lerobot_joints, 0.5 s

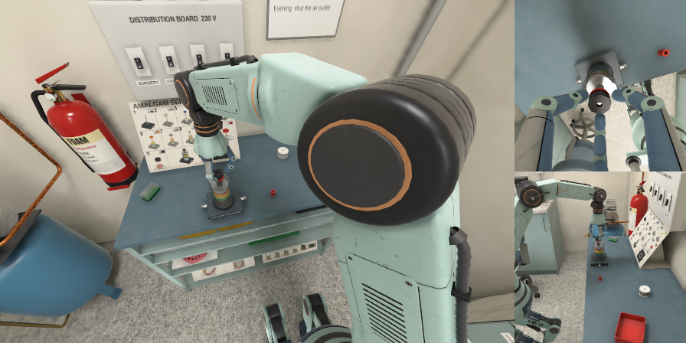R joints -29 17 77 -5 76 166, 453 242 183, 0 1 -100, -73 -69 0, 41, tips 0 -29 146, 25 14 147, -25 14 146. Torso joints 161. Base. Head -11 46. Camera 60 194 573, 68 -14 -72, -20 -98 0
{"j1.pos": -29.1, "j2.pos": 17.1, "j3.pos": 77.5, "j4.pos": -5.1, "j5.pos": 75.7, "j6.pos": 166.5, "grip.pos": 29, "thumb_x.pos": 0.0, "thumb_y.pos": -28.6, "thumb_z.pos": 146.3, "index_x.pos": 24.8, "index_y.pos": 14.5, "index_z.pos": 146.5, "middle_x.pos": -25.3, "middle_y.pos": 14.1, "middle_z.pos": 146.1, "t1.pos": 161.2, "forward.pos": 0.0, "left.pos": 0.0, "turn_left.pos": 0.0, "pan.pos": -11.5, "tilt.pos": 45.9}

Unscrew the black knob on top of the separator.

{"j1.pos": -29.3, "j2.pos": 16.8, "j3.pos": 77.9, "j4.pos": -5.5, "j5.pos": 75.2, "j6.pos": 164.7, "grip.pos": 22, "thumb_x.pos": 0.0, "thumb_y.pos": -25.9, "thumb_z.pos": 146.4, "index_x.pos": 16.9, "index_y.pos": 9.8, "index_z.pos": 146.5, "middle_x.pos": -23.5, "middle_y.pos": 13.7, "middle_z.pos": 146.3, "t1.pos": 161.2, "forward.pos": 0.0, "left.pos": 0.0, "turn_left.pos": 0.0, "pan.pos": -11.6, "tilt.pos": 45.9}
